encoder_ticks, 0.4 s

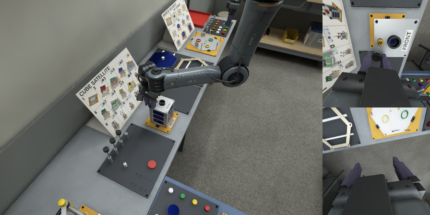R joints -18 102 -44 129 -29 -23 112, 170 -440 278, 0 0 -100, 0 -100 0, 94. L joints -3 4 24 87 -59 -83 -65, 367 356 151, -1 -1 -100, -98 17 0, 30. Torso joints 770. Base. Camera 55 901 862, 27 -59 -76, -91 -42 0
1847,3212,1544,3513,1713,1791,3323,94,2012,2098,2319,3040,1380,1099,1307,30,770,0,0,2048

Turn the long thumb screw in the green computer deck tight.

1848,3212,1544,3513,1713,1792,3323,94,1982,2055,2308,3085,1647,1077,1604,30,770,0,0,2048
